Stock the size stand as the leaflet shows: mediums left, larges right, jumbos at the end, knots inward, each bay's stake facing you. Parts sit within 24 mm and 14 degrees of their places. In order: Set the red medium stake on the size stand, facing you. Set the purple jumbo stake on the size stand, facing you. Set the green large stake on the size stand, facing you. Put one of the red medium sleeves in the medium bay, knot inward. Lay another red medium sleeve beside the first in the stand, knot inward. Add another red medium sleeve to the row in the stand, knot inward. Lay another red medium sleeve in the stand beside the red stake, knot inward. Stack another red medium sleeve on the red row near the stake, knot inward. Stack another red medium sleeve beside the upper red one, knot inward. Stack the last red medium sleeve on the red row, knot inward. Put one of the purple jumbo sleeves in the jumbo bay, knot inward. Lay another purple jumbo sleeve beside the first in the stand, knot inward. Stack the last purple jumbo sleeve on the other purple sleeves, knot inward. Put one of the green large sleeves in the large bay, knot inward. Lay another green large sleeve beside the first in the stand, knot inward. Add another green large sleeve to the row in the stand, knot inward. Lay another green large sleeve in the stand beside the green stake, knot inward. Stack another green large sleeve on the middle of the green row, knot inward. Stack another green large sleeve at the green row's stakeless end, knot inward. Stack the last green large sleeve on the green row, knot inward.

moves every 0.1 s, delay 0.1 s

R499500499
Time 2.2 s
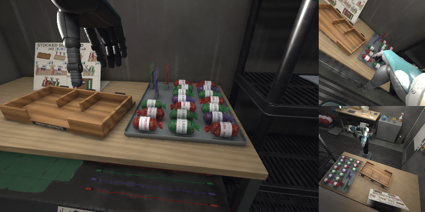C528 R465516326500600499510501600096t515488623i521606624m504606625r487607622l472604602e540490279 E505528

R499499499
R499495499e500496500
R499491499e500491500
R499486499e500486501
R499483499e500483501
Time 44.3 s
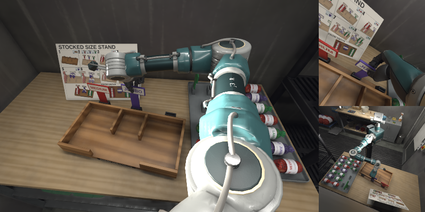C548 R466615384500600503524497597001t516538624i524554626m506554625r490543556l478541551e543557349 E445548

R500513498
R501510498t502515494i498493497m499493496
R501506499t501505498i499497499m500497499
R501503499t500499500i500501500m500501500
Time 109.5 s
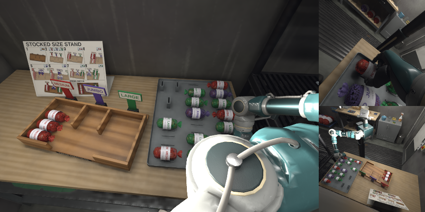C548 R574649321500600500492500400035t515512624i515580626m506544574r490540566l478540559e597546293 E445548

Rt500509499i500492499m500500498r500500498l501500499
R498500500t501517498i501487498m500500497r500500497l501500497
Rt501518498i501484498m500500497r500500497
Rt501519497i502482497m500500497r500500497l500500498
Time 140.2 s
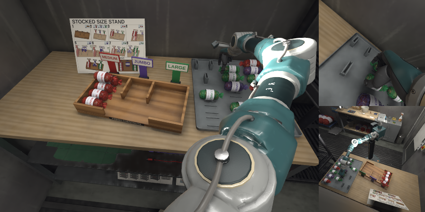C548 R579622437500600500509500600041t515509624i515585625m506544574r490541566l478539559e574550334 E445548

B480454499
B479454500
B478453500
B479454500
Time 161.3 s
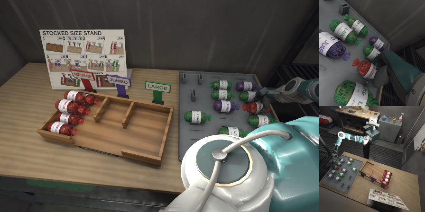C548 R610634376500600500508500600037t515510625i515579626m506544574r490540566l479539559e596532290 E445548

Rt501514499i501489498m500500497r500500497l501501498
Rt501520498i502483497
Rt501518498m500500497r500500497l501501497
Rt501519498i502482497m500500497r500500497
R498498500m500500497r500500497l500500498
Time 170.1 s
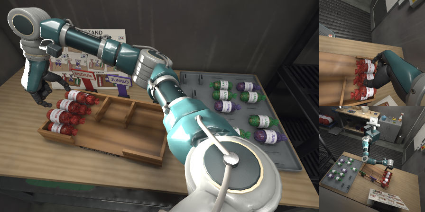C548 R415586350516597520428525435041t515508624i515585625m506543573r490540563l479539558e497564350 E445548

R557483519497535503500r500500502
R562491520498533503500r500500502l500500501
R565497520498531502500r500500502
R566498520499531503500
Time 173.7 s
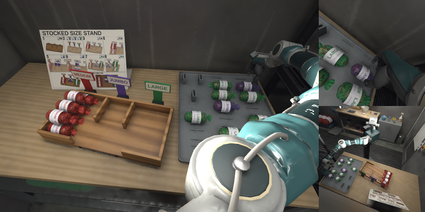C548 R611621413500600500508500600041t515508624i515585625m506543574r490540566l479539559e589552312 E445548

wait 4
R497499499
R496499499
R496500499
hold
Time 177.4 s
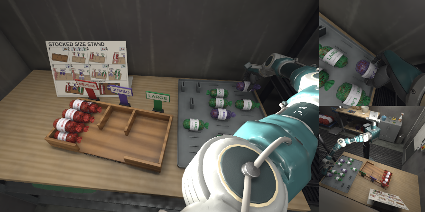C548 R611635414500600500509500600033t515513624i515577625m506545563r490542556l478542551e587559314 E445548

hold
hold
R494495501
R489492505500501500500
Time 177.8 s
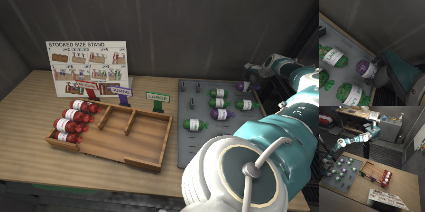C548 R611634414500600500509500600033t515513624i515577625m506545563r490543556l478542551e587558315 E445548

R480489513500502500500
R472488521500504500500
R462486530499506500500
R455484534498508500500
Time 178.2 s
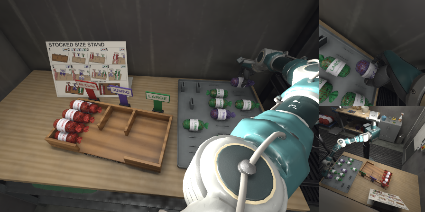C548 R601630423499600499514501599033t515513624i515577625m506545563r490543556l478542551e582555322 E445548

R448483535498509500500
R445483533498511500500
R443483530497514500500
R443483526497516501500
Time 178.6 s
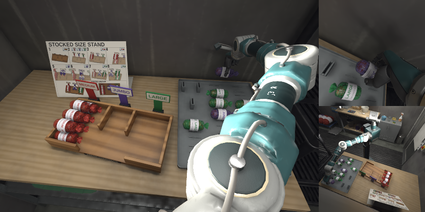C548 R580624437498600495529505596033t515513624i515577625m506545563r490543556l478542551e569553334 E445548

R441483521496519502500
R440482516496520502500
R438482510496522502500
R438482505496524503500e444498524
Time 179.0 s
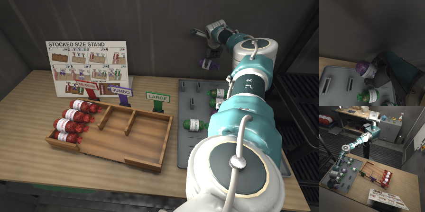C548 R556618445493599490553512584033t515513624i515577625m506545563r490543556l478542551e552554345 E445548

R439482498495526504500e442494520
R440481492496527505500t502519498
R441482484496528505500
R442483478496529506500
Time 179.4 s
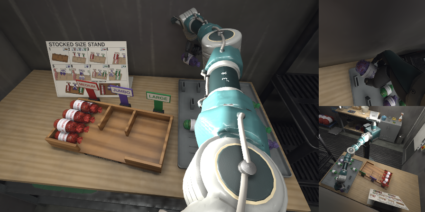C548 R531611444483598488579521557033t515513625i515578625m506545563r490543556l478542551e534551351 E445548

R444484472497529507500
R445484468497529507500
R448485464498530508500
R449486461498529508500
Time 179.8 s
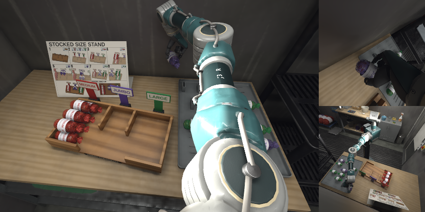C548 R508605433469595494593531520033t516513625i515578625m506545563r490543556l478542551e531548351 E445548

R453489461499528508500e504494498
R457491463500525507500
R466495468500521506500
R474498475500515505500
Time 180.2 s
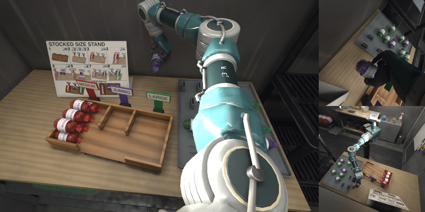C548 R490601420461592507591539487033t516513625i515578625m506545563r490543556l478542551e533546351 E445548

R485502484500509504500
R492503491500505502500
hold
hold
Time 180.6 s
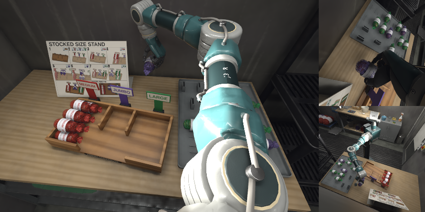C548 R486602416460591510588542479033t516514625i515578625m506545563r490543556l478542551e534546351 E445548

hold
hold
R501499498500500501500
B500503500
B501512500
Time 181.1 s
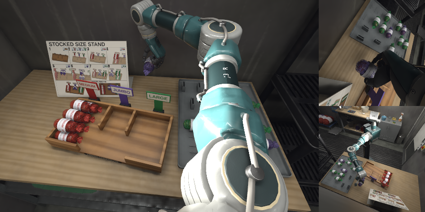C548 R486602416459591510588543479033t516514625i515578625m506545563r490543556l478542551e534546351 E445548

B503525500
B505539500
R497496495 B506551501
B506560501
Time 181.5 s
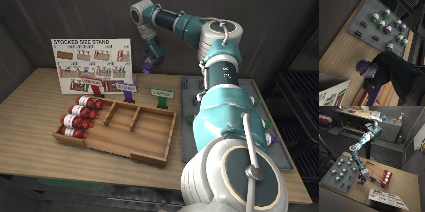C548 R485602415459590510588543479033t516514625i515578625m506545563r490543556l478542551e533546350 E445548

B507565501
B507567500
B507566500
B507563500
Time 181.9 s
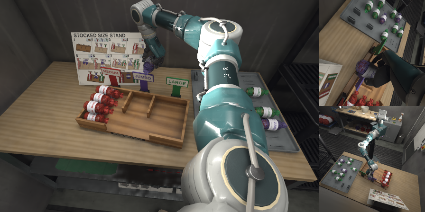C548 R486602416459591510588542479033t516514625i515578625m506545563r490543556l478542551e534546351 E445548

B507556500
B506547500
B504536500
B502523500
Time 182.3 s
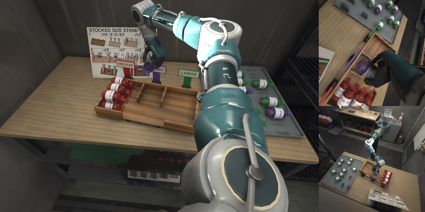C548 R486602417459591510588542479033t516514625i515578625m506545563r490543556l478542551e535547352 E445548

B501510500
hold
hold
hold
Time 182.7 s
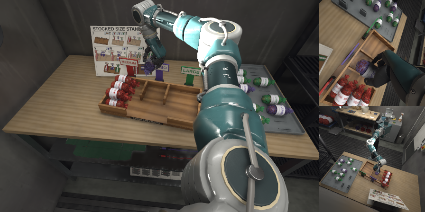C548 R486602417459590510588543479033t516514625i515578625m506545563r490543556l478542551e534547351 E445548

hold
hold
Rt500518497
hold
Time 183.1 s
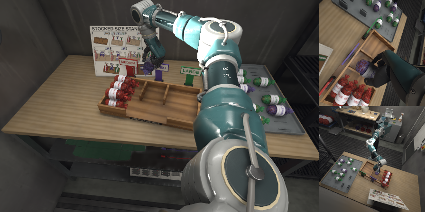C548 R486602416459591510588543479033t516514625i515578625m506545563r490543556l478542551e534546351 E445548

hold
R501507498
R501516497
R501530496
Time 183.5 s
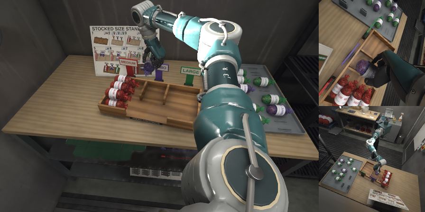C548 R486605416459591510588542479033t515514625i515578625m506545563r490543556l478542551e534547351 E445548

R501540496
R501546496
R501544496
R501535496
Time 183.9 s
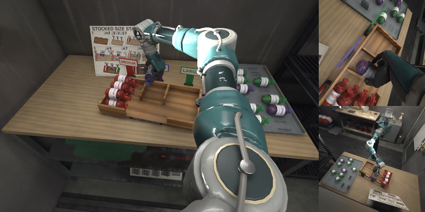C548 R486623415459591510588542479033t515514625i515578625m506545563r490543556l478542551e534553351 E445548

R502524496
R501511497
hold
hold
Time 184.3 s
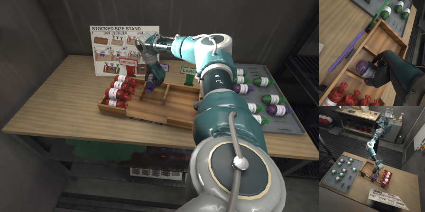C548 R486630415459590510588543478033t515514625i515578625m506545563r490543556l478542551e533555351 E445548

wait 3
R501498498
R502498498
R503498498t502518497i501482497
hold
hold
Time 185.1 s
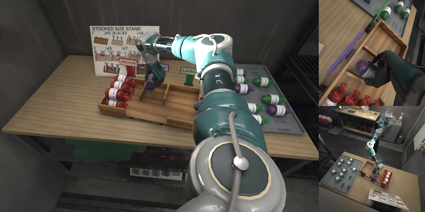C548 R487630415459591510588543478033t515514625i515578625m506545563r490543556l478542551e534555351 E445548

hold
R500504500499500500500
R499510502
R499517502499500500500e484507503
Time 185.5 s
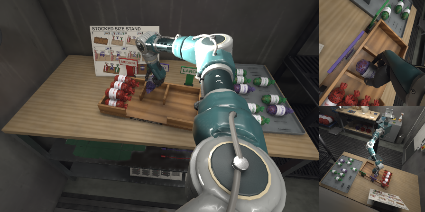C548 R487631415459591509588542478033t516514624i514578625m506545563r490543556l478542551e532556352 E445548

R500520501499500500500e485508502
R501522500e486508501
R501520498
R501516498
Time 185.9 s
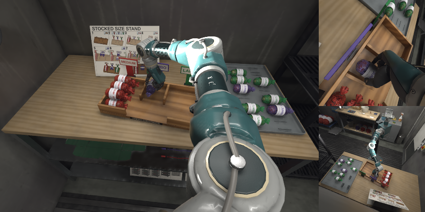C548 R486640416459591508588542477033t516514624i514578625m506545563r490543556l478542551e527559352 E445548

R500512498t500513498i502486498
R500507498t500504500i501495500
R500503498t500499500i500501500
Rt500499500
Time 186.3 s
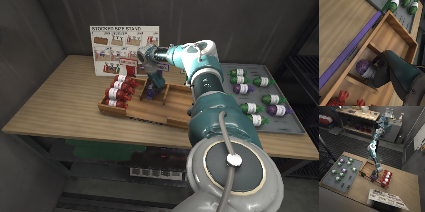C548 R486645416459591508588542477034t515513625i515579626m506545563r490543556l478542551e526561352 E445548

Rt500499500i499502500
Rt500498500i500502500
Rt500497500i500503500
hold
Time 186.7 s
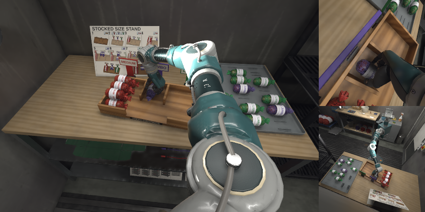C548 R486645416459591508588542477038t515511625i514582626m506545563r490543556l478542551e526561352 E445548

Rt500499500
hold
hold
R500495498
R499491498
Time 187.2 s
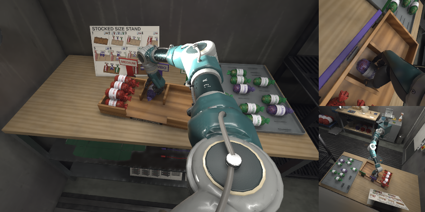C548 R486645416459591508588542477040t515509625i514583626m506545563r490543556l478542551e526561352 E445548

R496488499
R493489500
R491491500
R492494500m500499504r500498504l500499503
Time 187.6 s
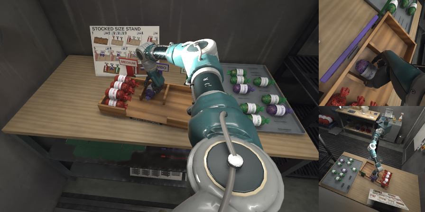C548 R484641417459591508588542477040t515509625i514583626m506545563r490543556l478542551e525559352 E445548

R495495500t500501500m500498507r500499504
R498494499i501500500m500499507r500498507l501498506
R502491497500498500500m500500505
R504489496500496500500r500499503
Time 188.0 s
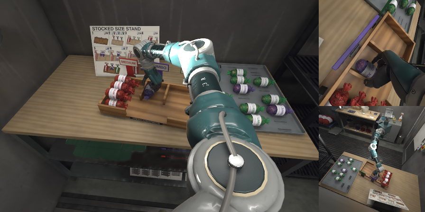C548 R482639417459591508588542478039t515510625i515584626m506543570r490541562l479540556e524559352 E445548

R507485494500490499500r500500501l500500501
R508482492500483498500t500499500i500501500m500500502r500500502l500500502
R509480489500473498500
R509480486500465497500m500500502
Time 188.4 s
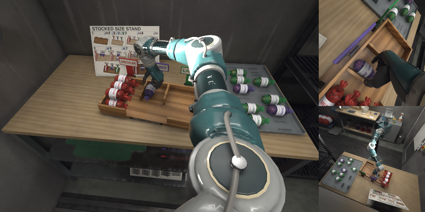C548 R485633415459591501591541494039t515509625i515584626m506543573r490540565l479539558e532555351 E445548

R509480484500459496500r500500501
R507481483501455496500
R506482483501453496500
R506482482502453497500
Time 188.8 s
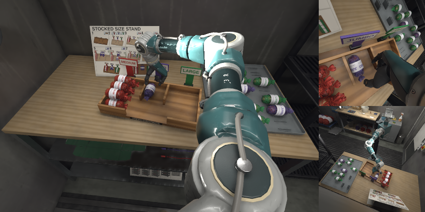C548 R489626408470593481581536547040t515509625i515585625m506543574r490540566l479539559e544553348 E445548

R506484481503453497500
R508485479503453498500
R509487477503453499500
R512490474503453499500
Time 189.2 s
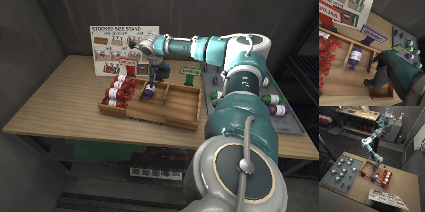C548 R492619401490595472536530588040t515509625i515585625m506543574r490540566l479539559e558552342 E445548

R515494471504452500500
R517497469503452501500
R519499467503453501500
R521499466503453502500
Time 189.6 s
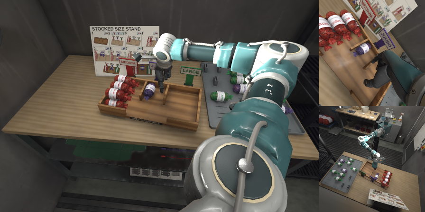C548 R499617390508597477473525593040t515509625i515585625m506543574r490540566l479539559e573552331 E445548

R524500465502453503500
R526500466502452503500e532519461
R529500466502452503500e528526462
R530500465500452504500e523521465
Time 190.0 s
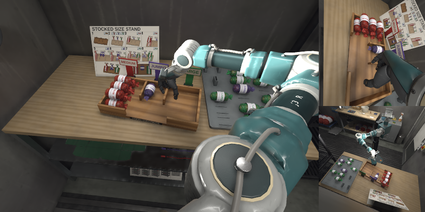C548 R509617377516598490420519557040t515509625i515585625m506543574r490540566l479539559e586558316 E445548

R535500465499453504500e518511469
R537500467499452504500e514511473
R540500468498452505500e510510478
R543501469497452504500e508507482
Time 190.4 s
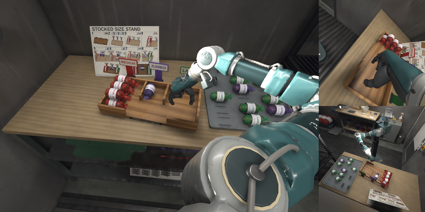C548 R522617364513599502401513496040t515509625i515585625m506543574r490540566l479539559e593562304 E445548

R546503470497453504500e505503488
R549507472496453503500e504500491
R552513474495453502500e502497496
R554519476495454501500e502487499
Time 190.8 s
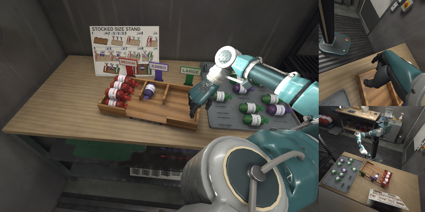C548 R541619353504600506423507436040t515509625i515585625m506543574r490540566l479539559e595563298 E445548

R554524479495456501500e501480503
R551527481495460500500e499473508
R542525485496467499500e498480508
R532521489497475499500e497487509
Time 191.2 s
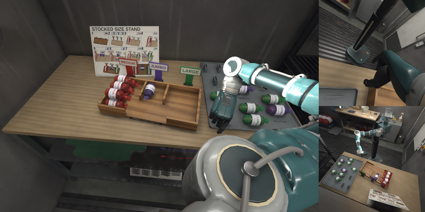C548 R561630345499600502472502404040t515509625i515585625m506543574r490540566l479539559e595555299 E445548

R520515493498485499500e498495505
R510510496499492499500e498499505
R502504499e498501505
R500501499e498501505
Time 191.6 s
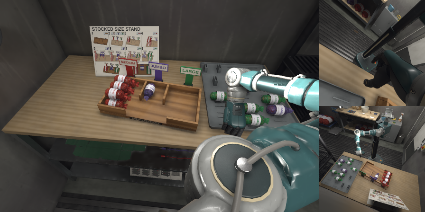C548 R568636342499600500491500400040t515509625i515585625m506543574r490540566l479539559e595553300 E445548

Re499501502
hold
hold
R499500500
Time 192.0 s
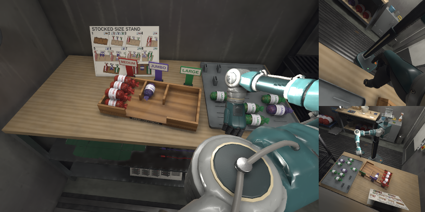C548 R569636342500600500491500400040t515509625i515585625m506543574r490540566l479539559e595553300 E445548

hold
R498500501
R497501501
hold
hold
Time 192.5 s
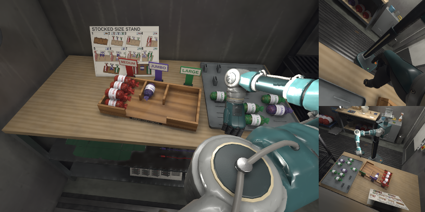C548 R568636342500600500491500400040t515509625i515585625m506543574r490540566l479539559e595554300 E445548

R499499500
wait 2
B498496500
B496491500
B493485500
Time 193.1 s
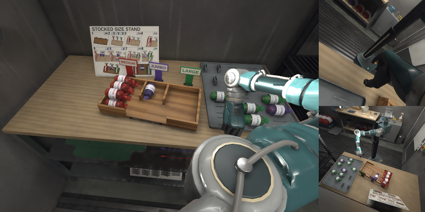C548 R569636343500600500491500400040t515509625i515585625m506543574r490540566l479539559e596554301 E445548

B491480500
B488474500
B486469500
B483464500
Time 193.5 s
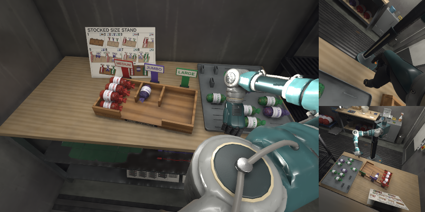C548 R569636343500600500491500400040t515509625i515585625m506543574r490540566l479539559e597554302 E445548

B481461499
B480457499
B479455499
B478452500
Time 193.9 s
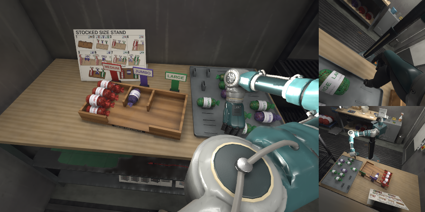C548 R568636343500600500491500400040t515509625i515585625m506543574r490540566l479539559e597554302 E445548

B477451500
B477450500
B477450500
B477451500
